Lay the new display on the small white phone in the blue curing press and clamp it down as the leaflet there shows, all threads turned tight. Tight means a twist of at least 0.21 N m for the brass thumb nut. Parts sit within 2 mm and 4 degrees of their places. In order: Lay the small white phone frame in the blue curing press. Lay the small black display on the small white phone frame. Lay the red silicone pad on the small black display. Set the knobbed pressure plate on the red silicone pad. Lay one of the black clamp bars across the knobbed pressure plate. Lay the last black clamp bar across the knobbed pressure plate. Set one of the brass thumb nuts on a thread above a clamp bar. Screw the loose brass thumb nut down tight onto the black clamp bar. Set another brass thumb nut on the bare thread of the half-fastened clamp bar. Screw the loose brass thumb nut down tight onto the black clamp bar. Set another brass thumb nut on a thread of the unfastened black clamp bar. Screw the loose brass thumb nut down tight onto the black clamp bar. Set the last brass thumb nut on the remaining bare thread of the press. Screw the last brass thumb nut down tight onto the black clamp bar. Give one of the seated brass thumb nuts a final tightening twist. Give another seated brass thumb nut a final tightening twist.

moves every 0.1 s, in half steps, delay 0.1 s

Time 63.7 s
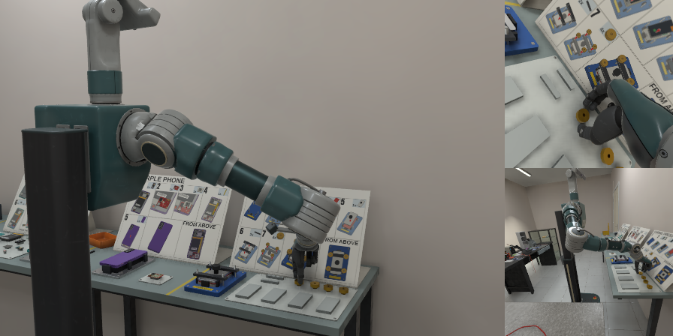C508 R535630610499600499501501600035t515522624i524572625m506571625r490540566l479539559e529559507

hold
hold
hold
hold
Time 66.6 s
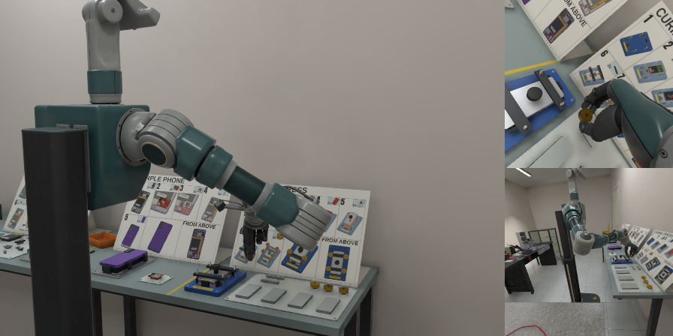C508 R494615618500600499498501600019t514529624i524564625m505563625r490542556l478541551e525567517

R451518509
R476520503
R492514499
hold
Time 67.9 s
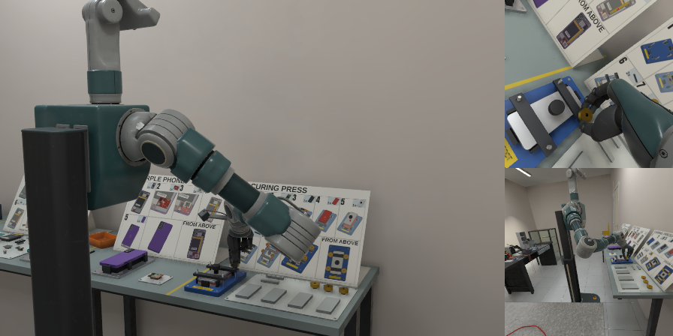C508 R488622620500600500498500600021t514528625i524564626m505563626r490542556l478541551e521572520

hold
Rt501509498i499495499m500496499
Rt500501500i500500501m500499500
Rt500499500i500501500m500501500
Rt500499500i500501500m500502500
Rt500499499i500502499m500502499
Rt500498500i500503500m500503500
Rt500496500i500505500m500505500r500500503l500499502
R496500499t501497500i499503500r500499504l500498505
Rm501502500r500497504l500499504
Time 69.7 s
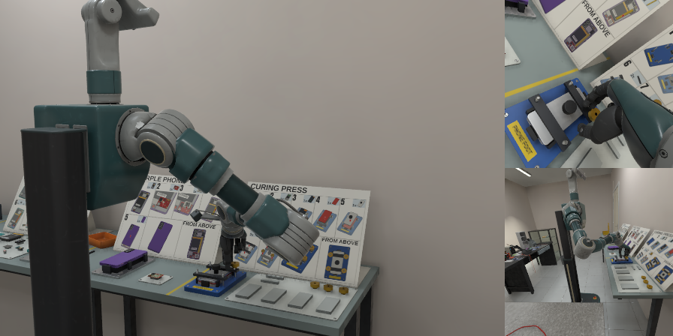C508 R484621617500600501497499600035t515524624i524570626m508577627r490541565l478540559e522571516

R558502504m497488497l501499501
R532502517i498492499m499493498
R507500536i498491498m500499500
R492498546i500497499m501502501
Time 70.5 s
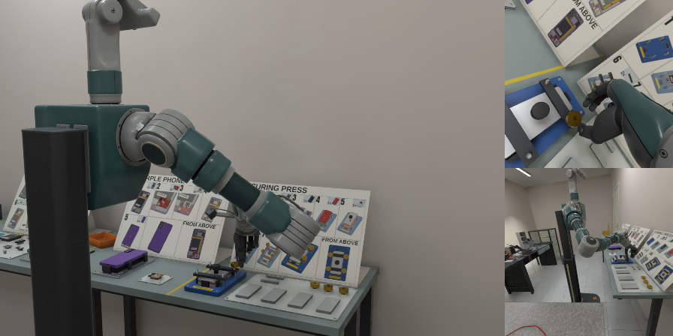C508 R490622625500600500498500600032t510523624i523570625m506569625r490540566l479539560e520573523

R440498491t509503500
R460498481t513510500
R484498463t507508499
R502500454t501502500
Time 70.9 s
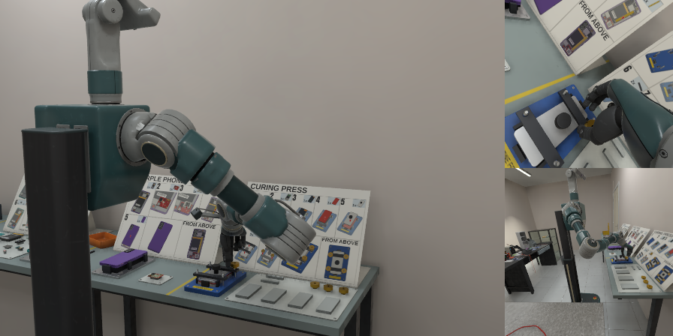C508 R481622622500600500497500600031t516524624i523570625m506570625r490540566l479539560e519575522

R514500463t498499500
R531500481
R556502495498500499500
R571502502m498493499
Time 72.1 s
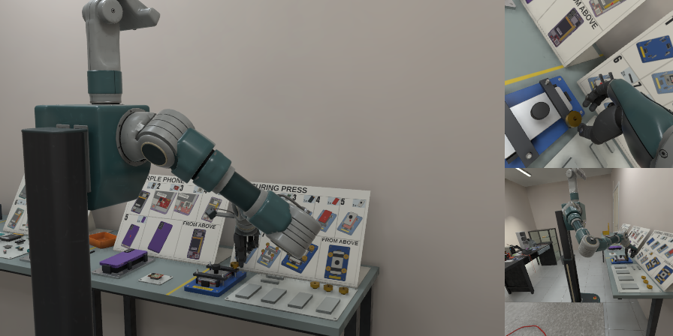C508 R491622625501600500498500600032t511523624i524569625m506569625r490540566l479539560e521573524

R440498491t508503500
R460498481t513509500
R484500463t507508500
R502500454t501502500
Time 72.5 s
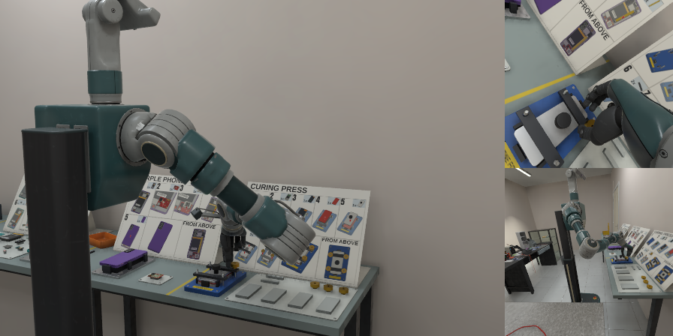C508 R481622622500600500497500600031t516524624i523570625m506569625r490540566l479539560e519575522

R514500464t498500500
R531500483t497499500
R557502493
R571502500m499494499e526464485
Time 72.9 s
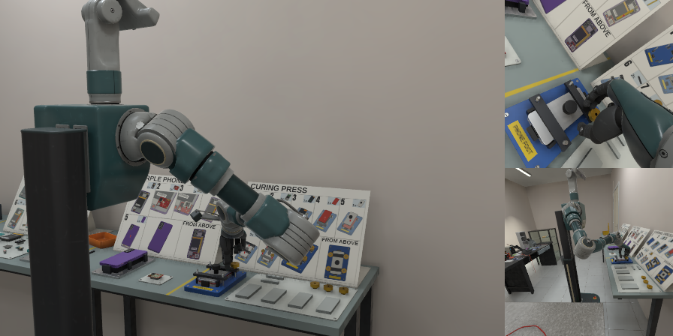C508 R484622617500600501496499600034t515525624i523570625m508577627r490540566l479539560e522571517

R556504503t500499500m498489498
R531502516i498492499
R505500535i499491499m500499500
R492498546i500497500m501501500
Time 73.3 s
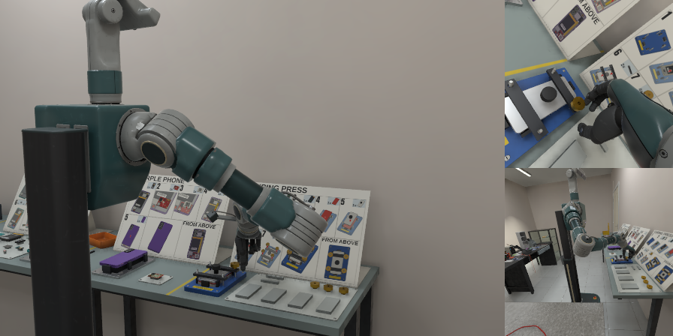C508 R495622619500600500498500600030t515524624i523570625m506568625r490540566l479539560e523569518

R482500536i500500501m501502500
R465498516
R441498502i500501500m500501500
R432498495
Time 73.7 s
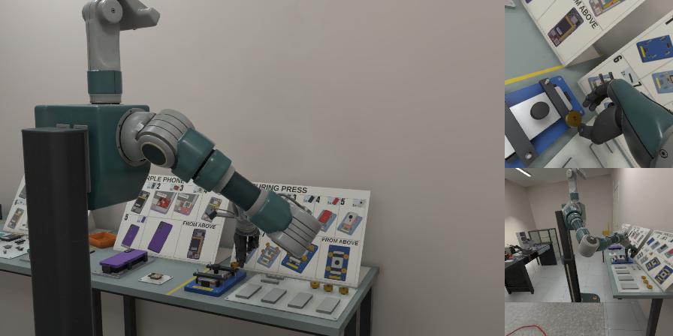C508 R491622625501600500498500600032t511523624i523569626m507570625r490540566l479539560e521572524

R440498491t509503501
R460498481t513510500
R484500463
R504500455t500502500
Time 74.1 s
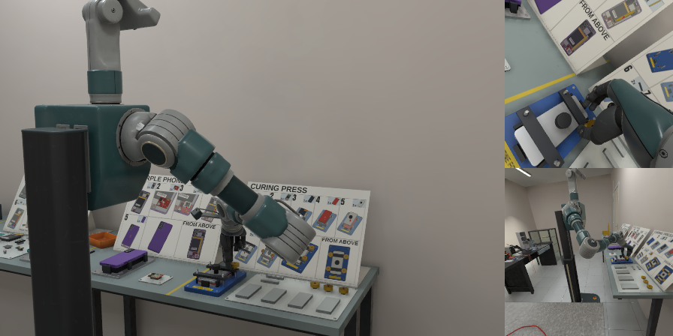C508 R481622622500600500497500600031t517524624i524570625m507570625r490540566l479539560e519574522

R514498464t498499500
R531500483
R556502495
R569502501m498494499
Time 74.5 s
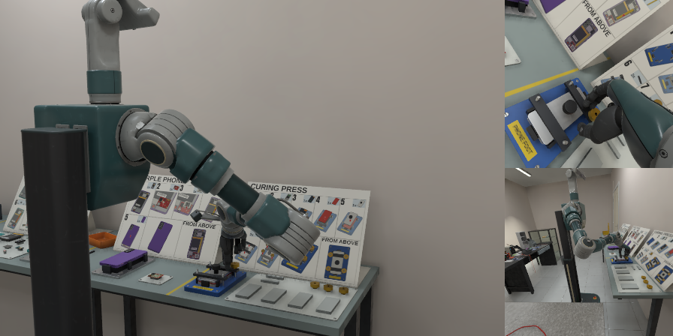C508 R484622617500600501496499600035t515524624i524570625m508577627r490540566l479539560e522571517

R556502503m498489498
R531502514i498492499
R507500536i499492499m500499500
R492498546i500498499m500502500
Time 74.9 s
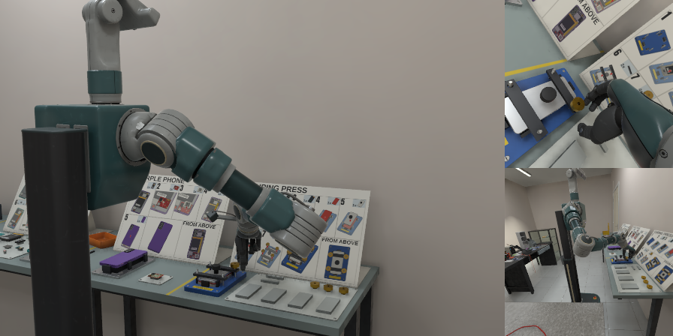C508 R495622619500600500497500600030t515524624i524570625m506568625r490540566l479539560e523569518

R482498536i500501500
R465500516
R441498502e486516517
R432498495
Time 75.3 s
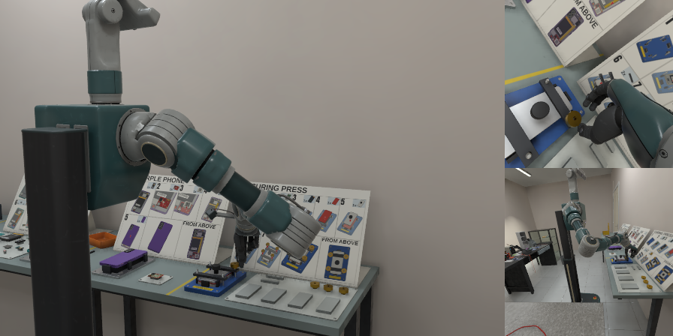C508 R491622625500600500498500600032t511523624i524570625m506570625r490540566l479539560e521572524

R440498491t509502501
R460498481t513509500
R484500463t507509499
R502502454t501502500
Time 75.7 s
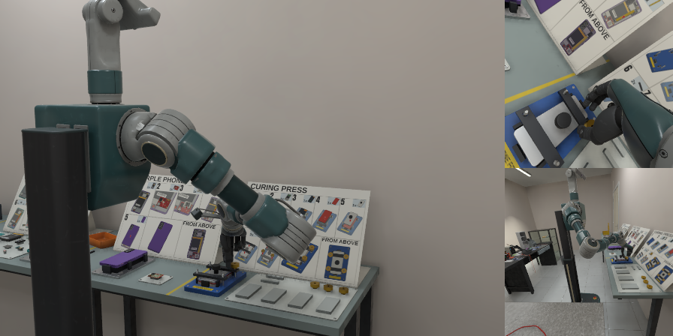C508 R481622622500600500497500600032t516523624i524570625m506570625r490540566l479539560e519574522

R514500464t498500500
R512498481
Rt498499500m500497500
Rm499494499
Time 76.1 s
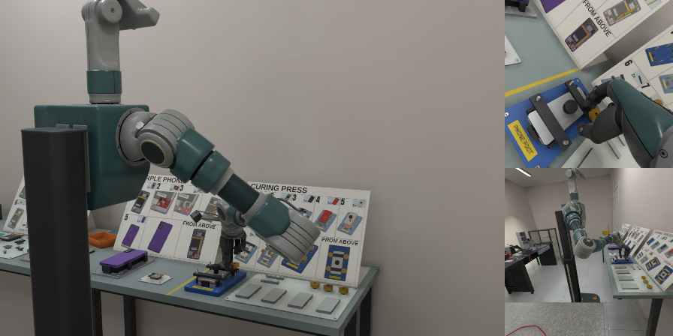C508 R483622616500600501497499600033t516525624i524570625m507575626r490540566l479539560e521572518

R505502497m499493499
Rm499492498
R509502497m498491498
R537502497m498490498
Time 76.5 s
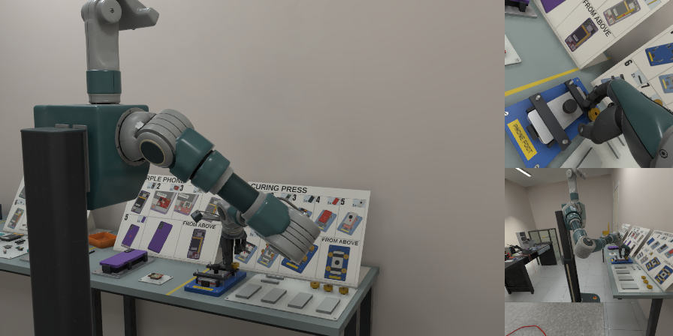C508 R483622616500600501497499600034t515524624i524570625m508575626r490540566l479539560e521572517

R565502500
R569502501m498487496
R544504506i499495499m499486495
R515502526i498491499m500499500
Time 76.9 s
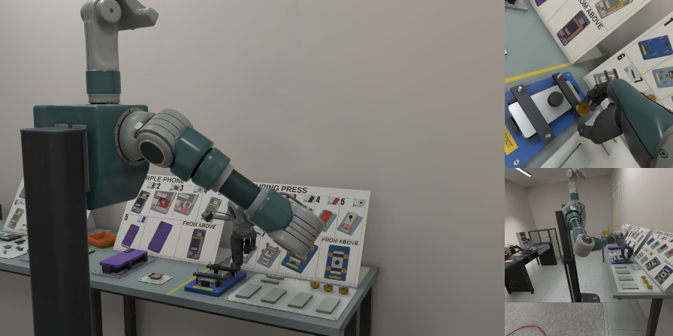C508 R493622617500600500497500600032t515524624i525576626m506565624r490540566l479539560e524568516

R498500546m500505502
R486498544i500499500m501506502
R477498526m501504501
R454498506
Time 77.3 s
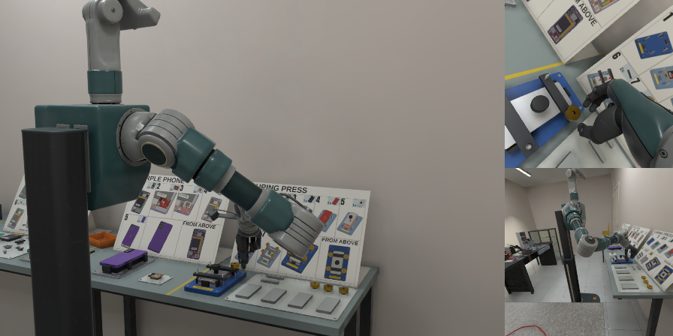C508 R493622624500600500497500600030t515524624i523569625m506568625r490540566l479539560e522571523

R434498498i500501500
R434498491t505501500
R447498487t513505501
R473498472t512511500
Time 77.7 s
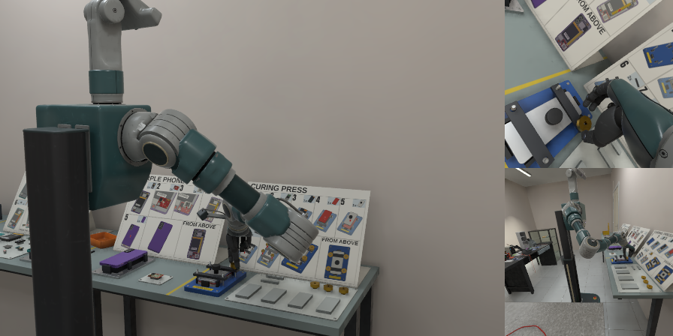C508 R483622623500600500497500600037t511518625i524570625m507569625r490540566l479539560e519575524

R493500456t503504500e515486461
R510500457t499501500
R519500473t497499500
R543500491t498499500
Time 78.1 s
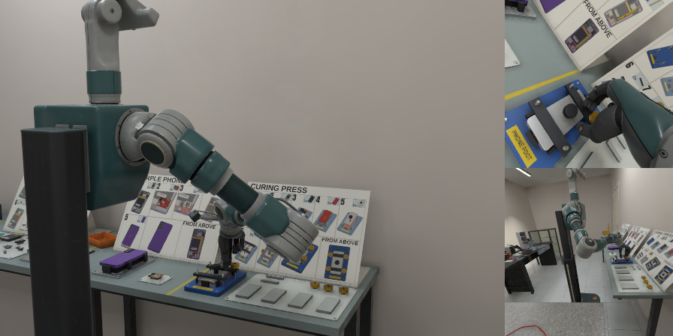C508 R482622617500600501497499600031t517525625i523570625m507572626r490540566l479539560e521572518

R568502499
R568504503m498492498
R546504506m498490498
R517502524i498491499m499497499
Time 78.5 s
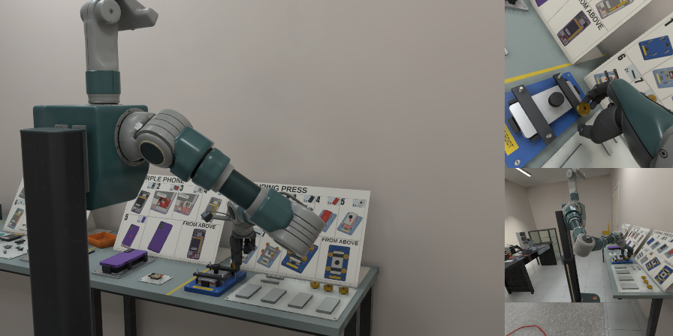C508 R493622617500600500497500600034t515524624i525576626m507570625r490540566l479539560e524568516

R499498544m500501500
R484498543i500499500
R474498527
R453500508
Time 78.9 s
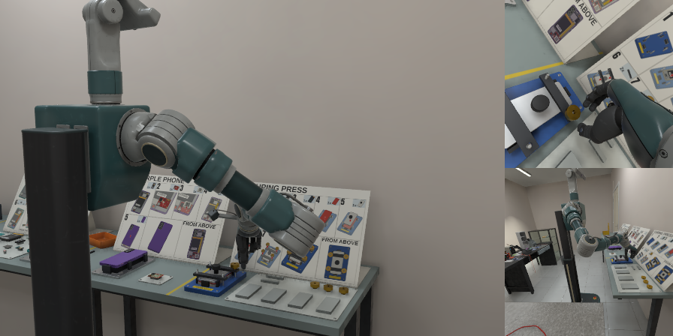C508 R493622624500600500497500600030t515524625i523569625m506570625r490540566l479539560e522571523

R434498498
R434498491i500501500
R447498487t512505500
R475498473t511510499
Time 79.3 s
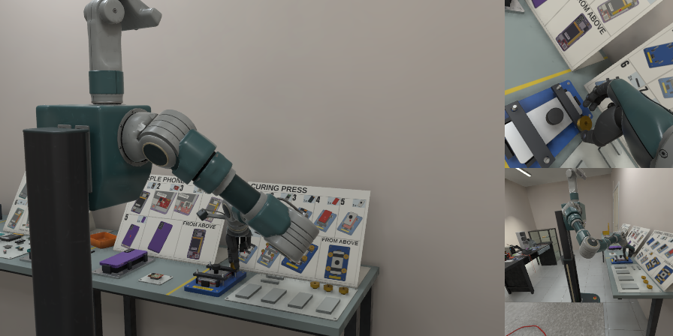C508 R483622623500600500497500600037t512518625i523570625m507570625r490540566l479539560e519575525

R493500456t503504499
R510500457t499501500
R521500473
R543500491
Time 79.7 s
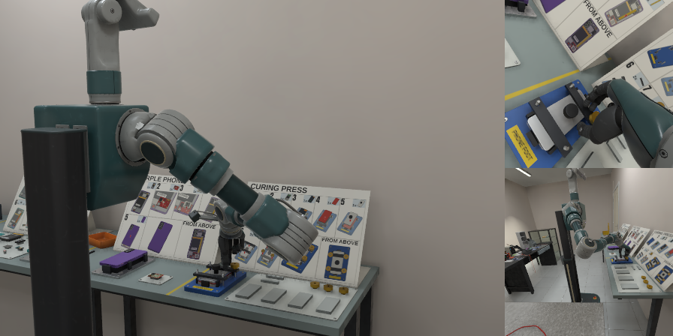C508 R482622617500600501497499600032t516525624i523570625m507572626r490540566l479539560e521573518

R568502499t499499500m499496499
R568502503m498491498
R548502507m498489498
R517502526i498491499m499497500
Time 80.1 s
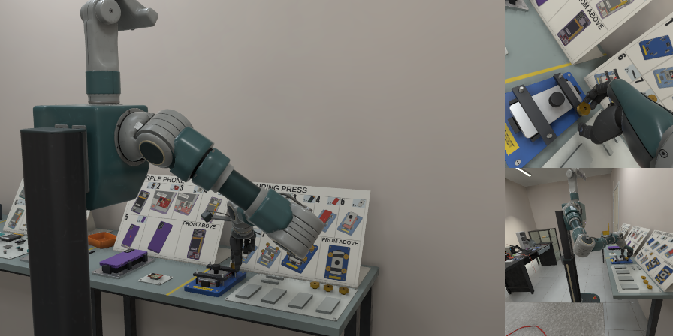C508 R493622617500600500497500600034t515524624i524576626m507570625r490540566l479539560e524568516

R499500544m500501500e497506543
R484498543i500499500
R475498526
R453498508
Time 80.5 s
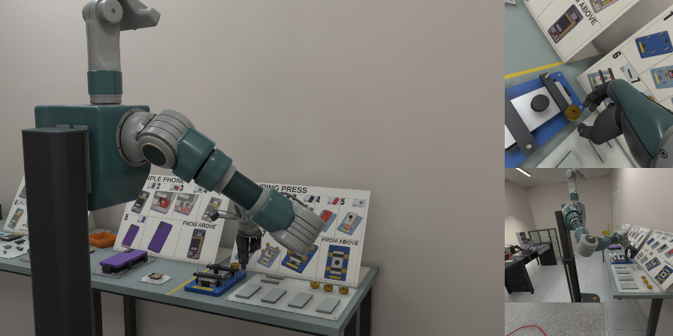C508 R493623624500600500497500600031t515524624i523569625m506569625r490540566l479539560e523570523

R434498498
R434498491
R447498487t512506501
R475498473t511511500
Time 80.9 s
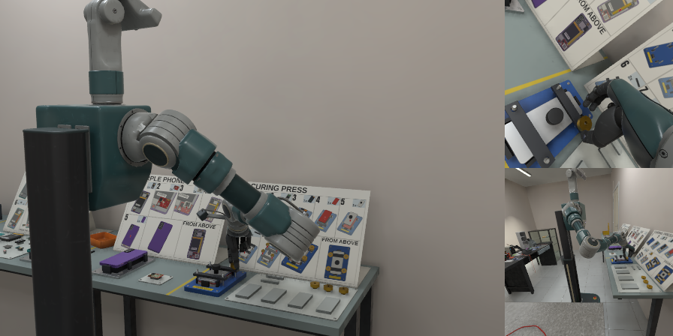C508 R483622623500600500497500600036t512518624i523569625m506570625r490540566l479539560e519574525

R493500456t503504500
R510500457t499500500
R521500473
R543502491t498499500
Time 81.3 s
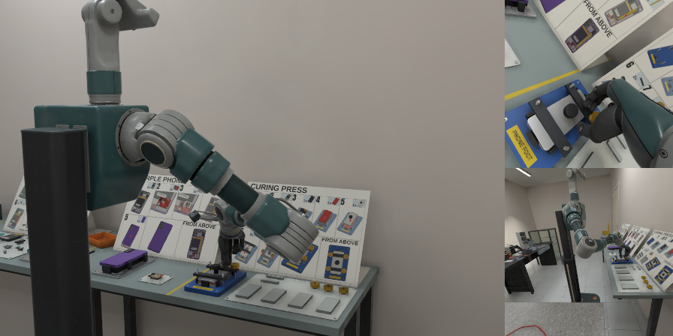C508 R482622617500600501497499600031t516525624i523569625m507572625r490540566l479539560e521572518

R568502499
R568502503m498491499
R548502507m498490498
R517502524i498491499m500497500
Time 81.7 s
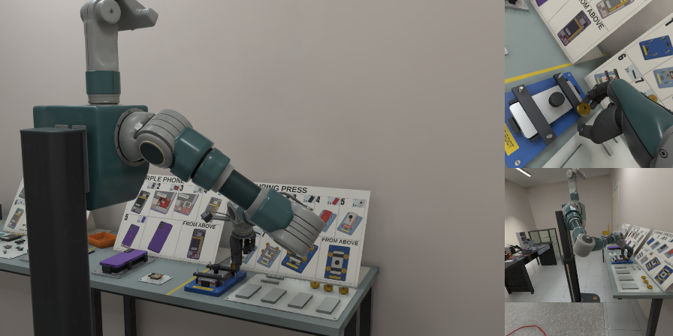C508 R493622618500600500497500600034t515524624i525576626m506570625r490540566l479539560e524568516

R499500544m500501500
R484498543i500499500
R475498526i501501500
R453498508
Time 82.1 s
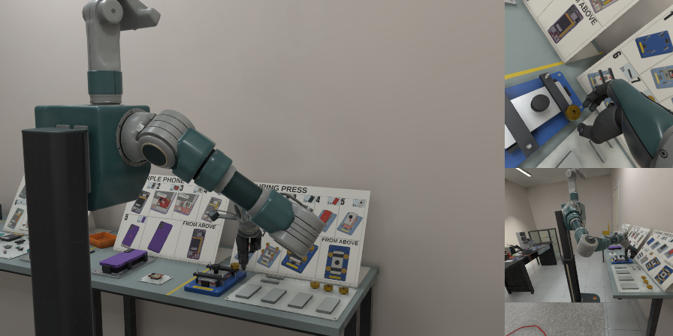C508 R493623624500600500497500600030t515524624i523568625m506569625r490540566l479539560e522571523

R434498498i500501500
R434498491
R447498487t512505500
R474498475t511510499e504496480
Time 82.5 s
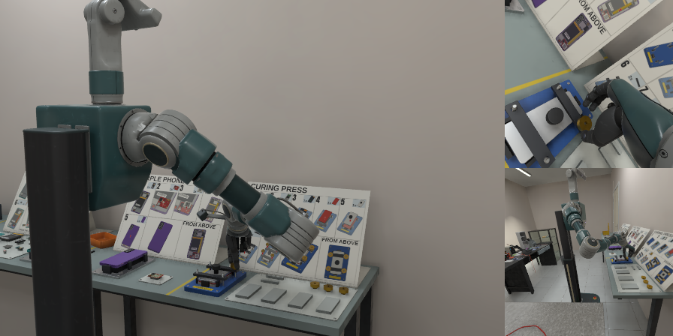C508 R483623623500600500497500600036t511518625i524570625m506570625r490540566l479539560e519575525

R493502456t503504500
R510500457t499501500
R521500473t498499500
R543500491t498499500
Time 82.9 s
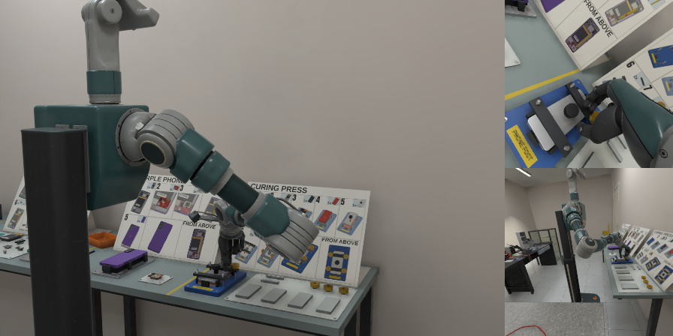C508 R482622617500600501497499600031t516525624i524570625m507572626r490540566l479539560e521572518

R568502499
R568502503m498491498
R542502505m499490498
R493502515i498491499m500497500
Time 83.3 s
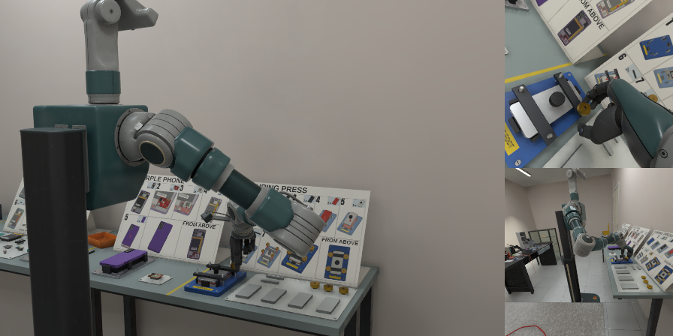C508 R492623618500600500497500600034t515524624i525576626m506570625r490540566l479539560e524568516

R455500521i499494499m500501500
R454500519i500498499
Ri501498500
Ri501501500
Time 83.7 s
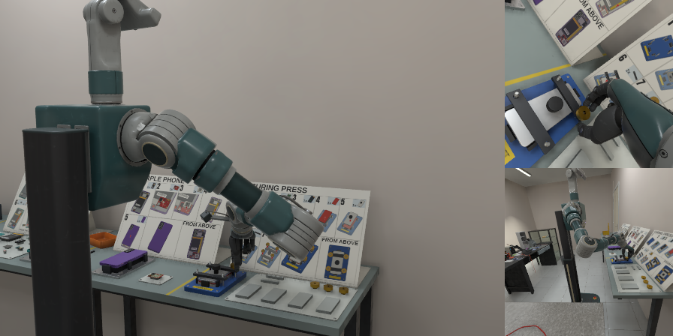C508 R487623621500600500498500600030t515524624i523568625m506569625r490540566l479539560e522571520

hold
Ri500501500
hold
hold
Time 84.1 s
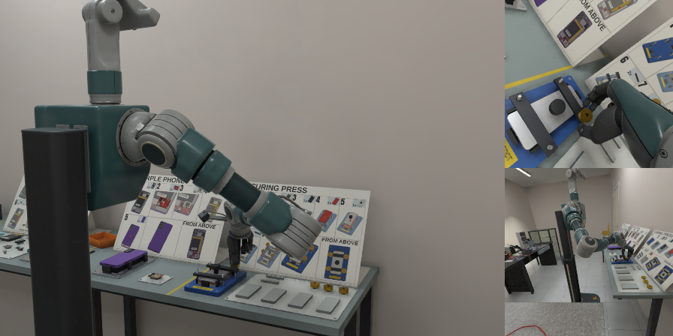C508 R488623620500600500497500600031t515524624i524570625m506570625r490540566l479539560e522571520

R495500503
hold
hold
hold
R498488499t500498500i500502500m500502500
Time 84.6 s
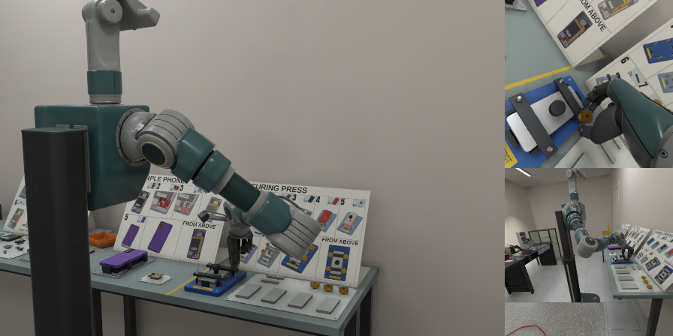C508 R487623621500600500497500600031t515524624i524570625m506570625r490540566l479539560e521572521

R501478498
R519466493500496500500
R540462486500494500500
R571472477500492500500
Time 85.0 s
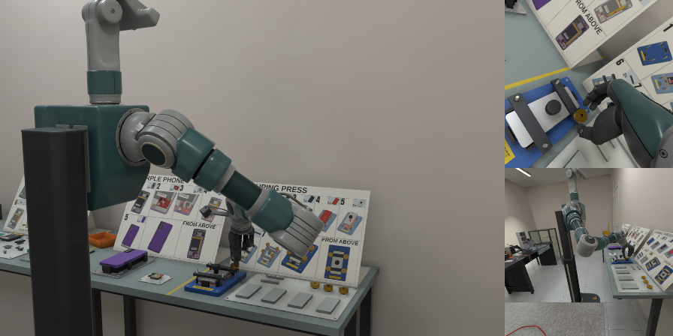C508 R491617620500600500495500600035t515522624i524572625m506571625r490540566l479539560e525567519

R590490468500490500500
R603498466500488500500
R607498467500488500500
R605500467500490500500
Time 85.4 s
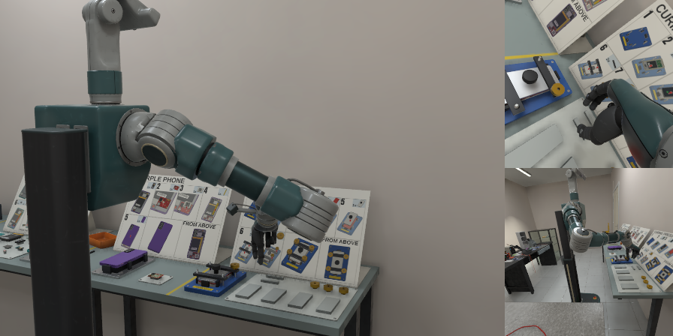C508 R512616613500600500487500599035t515522624i524572625m506572625r490540566l479539560e530557510

R606500465500490500500
R606500465500490500500
R603500466500488500500
R595508467498488499500
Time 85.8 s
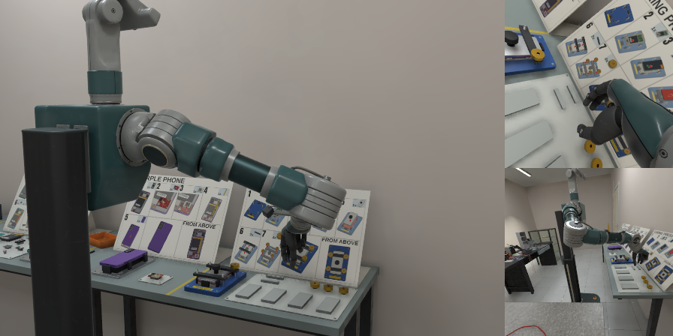C508 R533616607500600500480500598035t515522624i524572625m506572625r490540566l479539560e532550504

R583518472498490499500
R554536482500494500500
R526552490
R508548496
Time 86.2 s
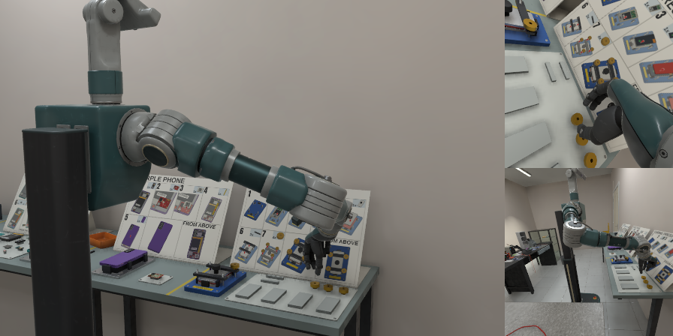C508 R546623603499600500475500597035t515522624i524572625m506572625r490540566l479539560e532552505

R501532498
R496514499
R496504499
R496500499501500498500
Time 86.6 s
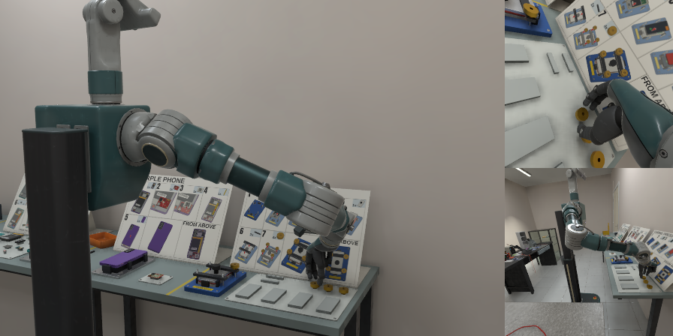C508 R547627603499600500475500597035t515522624i524572625m506572625r490540566l479539560e531554506

hold
hold
R496504507e501500511
R494510511
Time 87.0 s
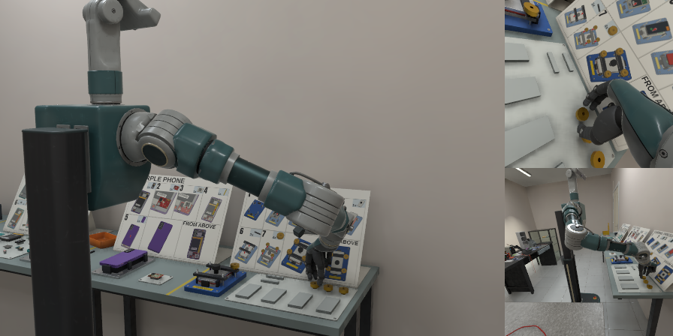C508 R547628603500600500476500597035t515522624i524572625m506572625r490540566l479539560e531554506

R494516511
R497520503
hold
R496504499
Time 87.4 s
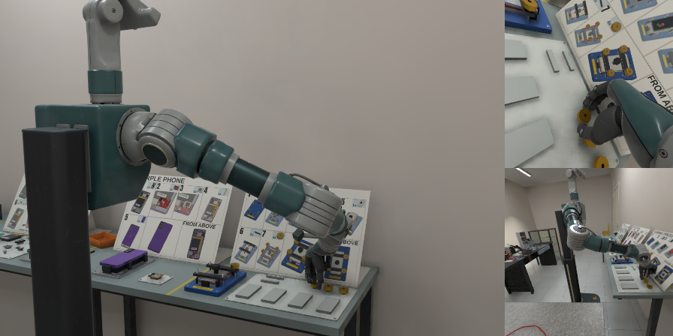C508 R546631604500600500475500597035t515522624i524572625m506572625r490540566l479539560e530556508

hold
hold
Rt500505500i500496500m500496500
hold
Rt500505500i500496500m500496500
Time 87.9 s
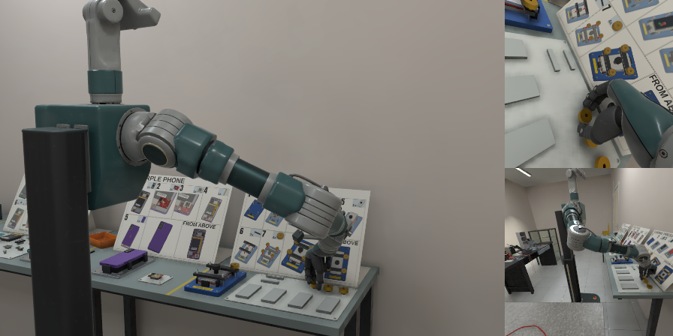C508 R546631604500600500475500597029t515525624i524569625m506569625r490540566l479539560e530556508

Rt500504500i500496500m500496500
Rt500504500i500496500m500496500
Rt500504500i500496500m500496500
Rt500499500i500501500m500496500
Rt500504499i499498500m500499500
